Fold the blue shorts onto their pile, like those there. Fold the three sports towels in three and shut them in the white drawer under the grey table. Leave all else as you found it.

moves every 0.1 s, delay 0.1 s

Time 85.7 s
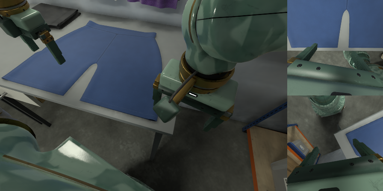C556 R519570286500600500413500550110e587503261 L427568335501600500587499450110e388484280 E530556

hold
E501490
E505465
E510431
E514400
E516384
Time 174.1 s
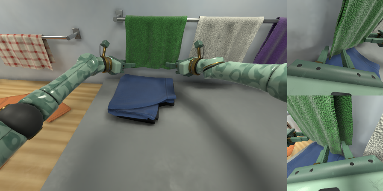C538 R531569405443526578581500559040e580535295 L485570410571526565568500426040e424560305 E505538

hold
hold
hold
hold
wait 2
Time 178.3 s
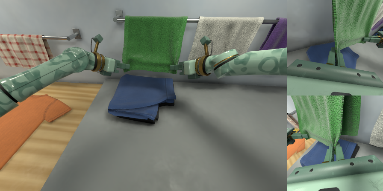C538 R529564384442541571580514558008e593514285 L483564388570541558568485428004e401551299 E505538

R498486469491500501500 L496485469490500501500e484482492
R498485469491500500500 L497485469490500501500e485481492
R499485469490500501500 L497486469490500501500e487482492
R498485469490500501500 L496487468491500501500e487485491
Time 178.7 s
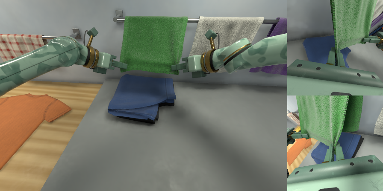C538 R528558371441549565580523556008e591500278 L482558376570549553568477431004e394544295 E505538

R498485470492500500500 L496487467492501501500e487487490
R498484470494500500500 L497488466493501502500
R498483470496500500500 L497489464493502502500
R498482469496500500500e508487479 L498490462494502502500
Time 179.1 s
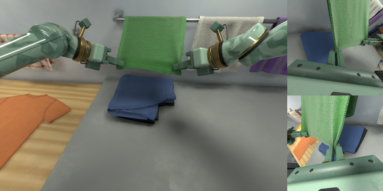C538 R527553359440555559580530553008e592490269 L480551365569553549569471434004e389538291 E505538

R497481470496500500500e508487478 L496481468496501501500
R498484472495500500500e506487478 L497483471495501501500
R498484472495500500500e505486478 L498482472495500500500
R497483471496500500500e505488478 L498482471496500500500
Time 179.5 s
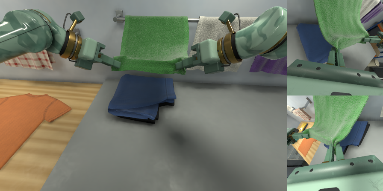C538 R526545347440558556580533551008e595484260 L479545352569558543568467435003e384534287 E505538

R497483471496500501500e504489478 L497482470496500500500
R497485472495500501500e505492479 L497484471496500501500
R497485474496500500500e514500483 L498484474496500500500
R497485474496500500500e521508487 L498484475496501500500
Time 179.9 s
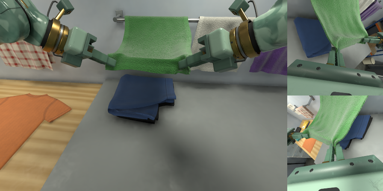C538 R525539336440561552579537549008e597480251 L478539340569561540569464437003e381530283 E505538

R498484476496500501500e523512490 L498483475496501500500
R499481477496500501500e520512491 L498481476495500501500
R498479477495500500500e517510492 L498479476495500501500
R498478475495500500500e515509493 L498477475495500500500
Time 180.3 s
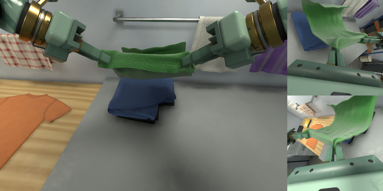C538 R523532326440563549579540547008e605484246 L477532330568563537569461439003e379525280 E505538

R498478476495500500500e512508494 L498478476495500500500
R497478475495500501500e511508495 L498477476495500500500
R497478476495499501500e510509497 L498478476495500500500
R498478475495499501500e508508498 L498477476495500500500
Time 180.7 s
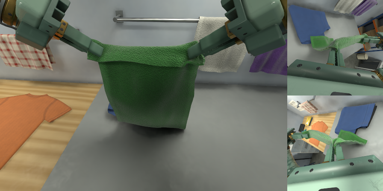C537 R523523316440566545579543543008e611487244 L476523320568566532569457442003e379520278 E505538

R498478475495500500500e506507500 L498478475495500501500
R497478475495500500500e505506501 L498477475495500501500
R497476478496500501500e503505503 L498476478496500500500
R498473482e502504504 L499473482
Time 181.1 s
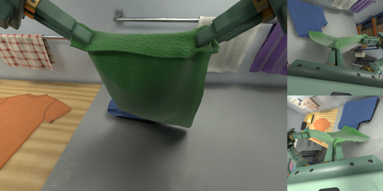C537 R522514306439569540579546541008e614490243 L475514310567569528570454445003e379514275 E505538

R499470484e500502505 L499470484
R499470485e497500506 L499469484
R498470484e496499507 L498469485
R498470485e494498508 L498470485
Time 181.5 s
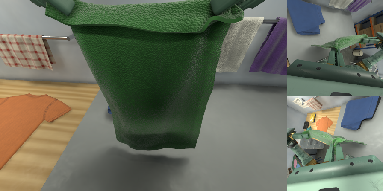C538 R521504299439569539579547540008e614491245 L475504304567569526570453446003e381507273 E505538

R498469485e493497508 L499470485
R498470485e492496509 L499470485e509486499
R499477488e493497507 L499477489e508490502
R500490494 L500489494
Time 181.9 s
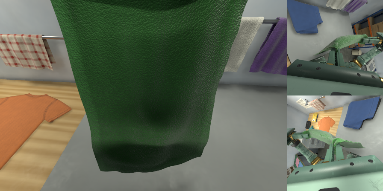C538 R520490293439569539579547540008e611490248 L474490297567569526570453446003e384501272 E505538

hold
hold
R500499499
hold
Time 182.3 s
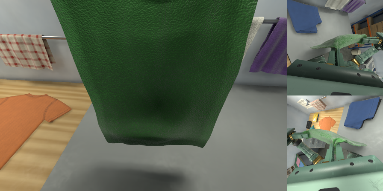C538 R520487291439569539579548540008e611490249 L474487295567569526570453446003e385500272 E505538

hold
hold
hold
hold
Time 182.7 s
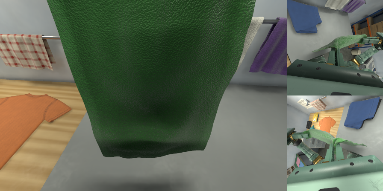C538 R520487291439569539578548540008e611489249 L474487295567569526570453446003e385500272 E505538

hold
hold
hold
hold
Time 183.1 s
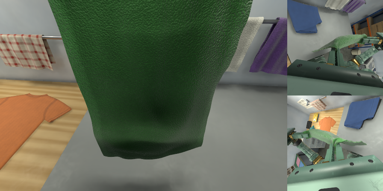C538 R520487291439569539578547540008e611489249 L474487295567569526570453446003e385500272 E505538

hold
hold
hold
hold
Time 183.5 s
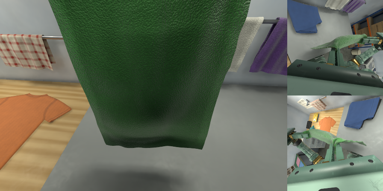C538 R520487291439569539578547540008e611489249 L474487295567569526570453446003e385500272 E505538

hold
hold
hold
hold
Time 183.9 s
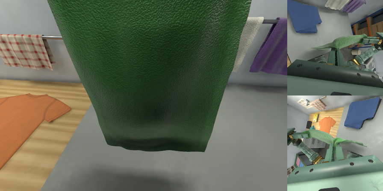C538 R520487291439569539578547540008e611489249 L474487295567569526570453446003e385500272 E505538

hold
hold
hold
hold
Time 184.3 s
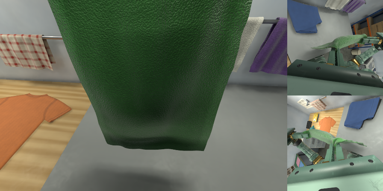C538 R520487291439569539578547540008e611489249 L474487295567569526570453446003e385500272 E505538

hold
hold
hold
hold
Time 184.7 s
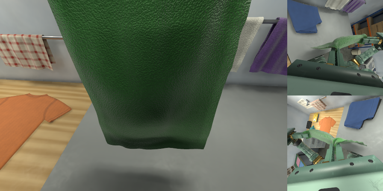C538 R520487291439569539578547540008e611489249 L474487295567569526570453446003e385500272 E505538

hold
hold
hold
hold
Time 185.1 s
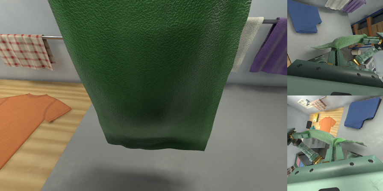C538 R520487291439569539578547540008e611489249 L474487295567569526570453446003e385500272 E505538

hold
hold
hold
hold
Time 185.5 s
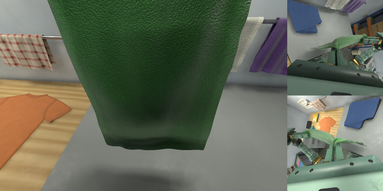C538 R520487291439569539578547540008e611489249 L474487295567569526570453446003e385500272 E505538

hold
hold
hold
hold
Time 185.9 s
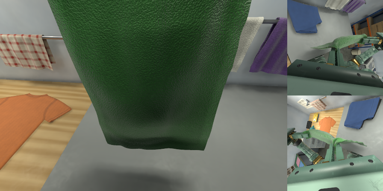C538 R520487291439569539578547540008e611489249 L474487295567569526570453446003e385500272 E505538

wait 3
B500496500
B500491500
B500485500
R502500499500500500500 B500480500
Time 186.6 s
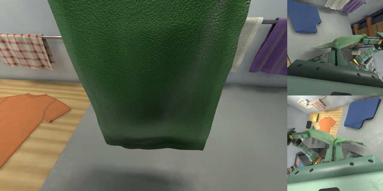C538 R520487291439569539579547540008e611489249 L474487295568569526569453446003e386500272 E505538

B500473500
B500468500
R502499499 B500463500
B500459500
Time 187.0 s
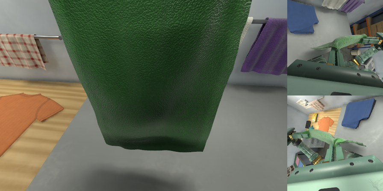C538 R520487291439569539579547540008e611489249 L474487295567569526569453446003e386500272 E505538

B500453500
B500450500
B499447501
B499442501
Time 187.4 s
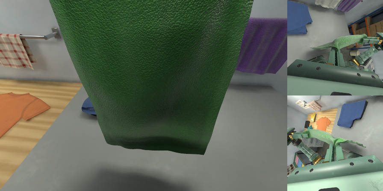C537 R520487291439569539579547540008e610489249 L474487295567569526570453446003e385500272 E505538

L500499499 B500440500
B500437500
B500436500
B500433500
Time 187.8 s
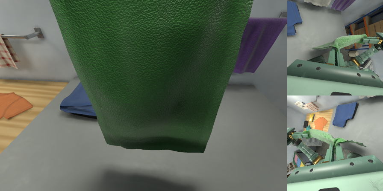C537 R520487291439569539579547540008e610489249 L474487295567569526570453446003e385500272 E505538

B500433500
B500433501
B500433501
B500433500
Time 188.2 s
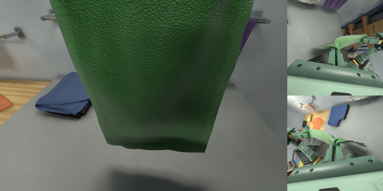C537 R520487291439569539579547540008e610489249 L474487296567569526570453446003e385500272 E505538

B499433500
B499435500
B500438500
B500440500
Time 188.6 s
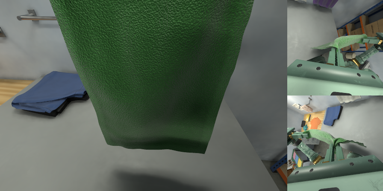C538 R520487291439569539578547540008e613489248 L474487296567569526570453446003e388500272 E505538

B500444500
B500446500
B500450500
B500455500
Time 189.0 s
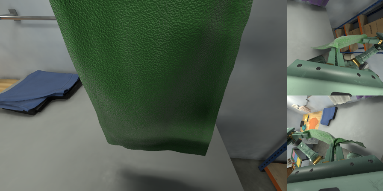C537 R520487291439569539579547540008e610489249 L474487296567569526570453446003e385500272 E505538

B500459501
B500465501
B500469500
B500474500
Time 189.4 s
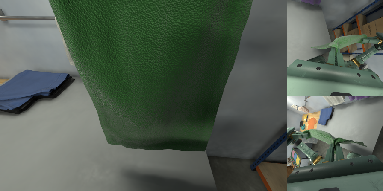C538 R520487291439569539578547540008e612489249 L474487296567569526570453446003e386500272 E505538

B500480500
B499486500
B499492500
hold
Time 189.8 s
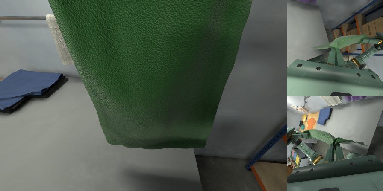C537 R520487291439569539578547540008e611489249 L474487296567569526570453446003e385500272 E505538

hold
hold
hold
hold
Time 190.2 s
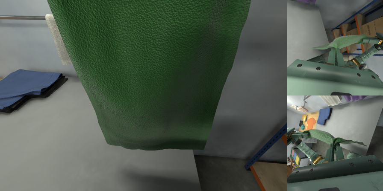C538 R520487291439569539579547540008e611489249 L474487296567569526570453446003e385500272 E505538

hold
hold
hold
hold
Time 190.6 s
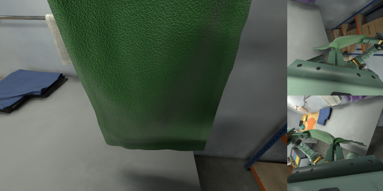C537 R520487291439569539579547540008e610489249 L474487296567569526570453446003e385500272 E505538

hold
hold
hold
hold
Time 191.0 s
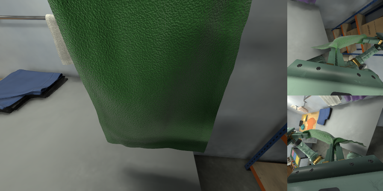C538 R520487291439569539579547540008e610489249 L474487296567569526570453446003e385500272 E505538

hold
hold
hold
hold
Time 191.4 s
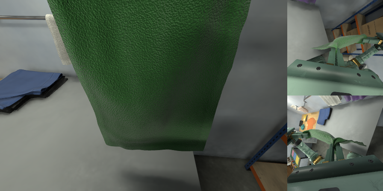C538 R520487291439569539579547540008e610489249 L474487296567569526570453446003e385500272 E505538

hold
hold
hold
hold
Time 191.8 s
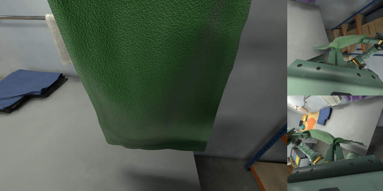C538 R520487291439569539579547540008e610489249 L474487296567569526570453446003e385500272 E505538

hold
hold
hold
hold
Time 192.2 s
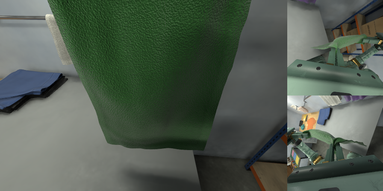C538 R520487291439569539579547540008e610489249 L474487296567569526570453446003e385500272 E505538

hold
hold
R496510495e502507507 L496510495
R491521491e504513514 L492521491
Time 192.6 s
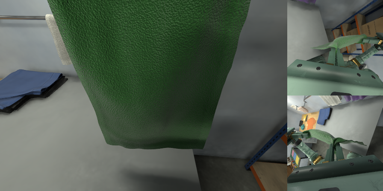C538 R520487291439569539579547540008e610489249 L474487296567569526570453446003e385500272 E505538

R489527489e505515515 L489527489
R489526488 L489526488
R490526488 L490526488
R490526488 L491526488
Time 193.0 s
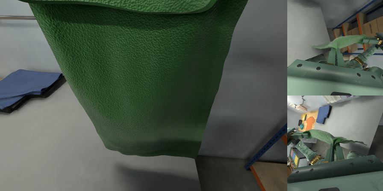C538 R516497287439569539579547540008e612494254 L470497292567569527570453446003e378507269 E505538

R490527489 L490527489
R490526490 L490526490499501500500
R494522494498500500500 L494522494498501500500
R498519499497500500500 L498519499497500500500
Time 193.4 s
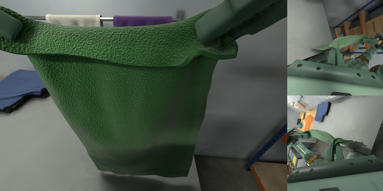C537 R512508283439569539579547540008e613497255 L466508288568569526569453446003e372515264 E505538

R501518502496500500500 L501518502496500501500
R501517504496500501500 L501518504496500501500
R502517510495500501500 L501517510495500501500
R503516517494500500500 L502515516493500500500
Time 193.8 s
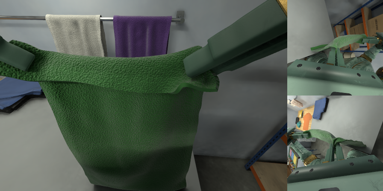C538 R512515283439570536579549538008e614500257 L466515288567570523569451447003e370519263 E505538

R504515521493500500500 L503515520492500500500
R504514521493500501500 L503515521493499501500
R504514519493500501500 L503514520493499501500
R504514519493500501500 L504514520493500501500
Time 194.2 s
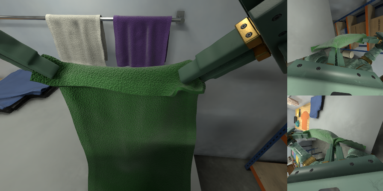C538 R513522290438573530578553533008e615505261 L467522295567573516570446452003e371521267 E505538

R504515520493500501500e498509508 L504515520493500501500
R503515521493500500500e498509509 L503515521494500500500
R504516521494500500500e498508508 L503516521495499500500
R504518522495500500500 L503518522495499500500
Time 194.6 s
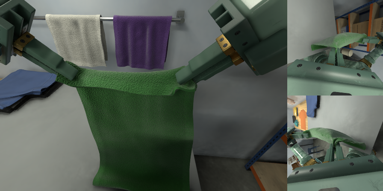C538 R514529300437575521577558527008e614509265 L468529304566575508570442458003e374522273 E505538

R504519523496501501500 L503520523496500501500
R504520524497501501500 L503520524496500501500
R504520524497500500500 L503519523496499500500
R504519523496500500500 L504519522497499500500
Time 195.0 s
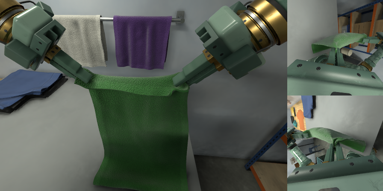C538 R516537310436575516577560523008e613514269 L470537314565576502571440462003e377525278 E505538

R504519522496500500500 L503519523497500500500
R504519523496500500500 L503519523496500501500e510503512
R504519523497501500500 L503520523496499501500
R504519523497501500500 L504519523497499500500
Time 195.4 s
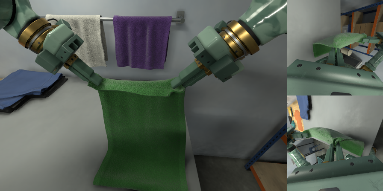C538 R517544318436576512577561520008e611519273 L471544323565576499571439465003e381528283 E505538

R504520523496500501500 L503519523496500500500
R504520524496500501500 L503519523496500501500
R504519524 L503519524
R503518525 L503519525
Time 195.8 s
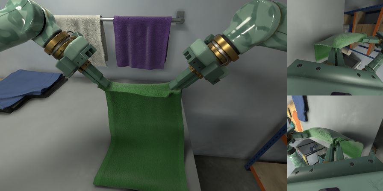C538 R519554330435576507576563516008e608524278 L473554334564576494571437469003e387531289 E505538

R503518526 L503519526
R503518526 L503519526
R504518526 L502518527
R504518526 L502518526
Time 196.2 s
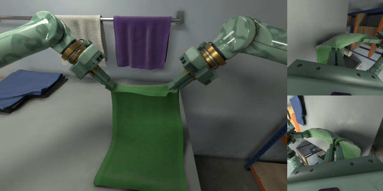C538 R520562340435576506576563516008e603528282 L475562345564576493571437470003e393535295 E505538

R503518526 L503518526
R503518526 L503518526
R504518526 L503518526
R504518526 L503518526
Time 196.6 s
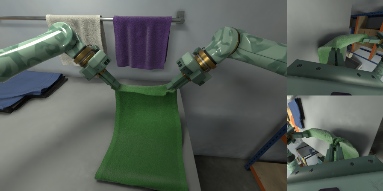C538 R522570352435576506576563516008e597532287 L476570356564576493571437470003e401539300 E505538

R504518526 L502517526
R503516524 L502516524
R502510515 L502510515
R501503505 L501504505
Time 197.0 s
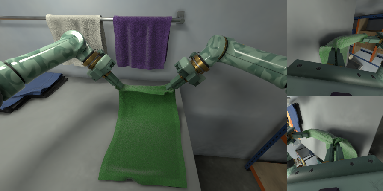C538 R523578362435576506576564516008e587537292 L477578367565576493571437470003e412542305 E505538

hold
L499498499
hold
hold
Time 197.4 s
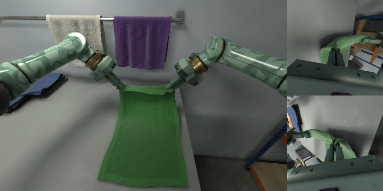C537 R523579364435576507576563516008e586537293 L477579369564576494572437470003e414543305 E505538

hold
R500500492498500500500 L499500492497500500500
R499501486495500500500 L499502485495500501500
R498502482494500500500 L498503481494499501500
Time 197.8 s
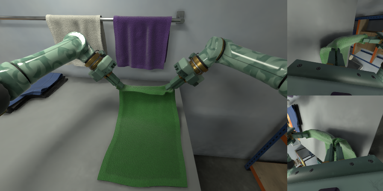C538 R523579364435576507576563515008e587537293 L477579368564576494571437470003e413543305 E505538

R498503481494500500500 L498503481494499500500
R499507480494500500500 L498506481494500500500
R499510481494500501500 L498510482494501501500
R498512481494500501500 L498512481494500501500
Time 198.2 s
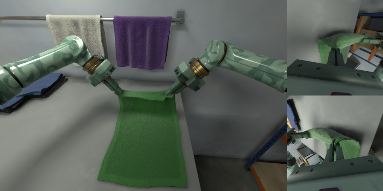C538 R522581356435576500576565509008e591538291 L477581360564576487572435476003e408544303 E505538

R498512482494500501500 L498513481494500500500
R498512481494500500500 L498512481494500500500
R499512482494500500500 L498512482494500501500
R499513483495500500500 L498513483494500501500
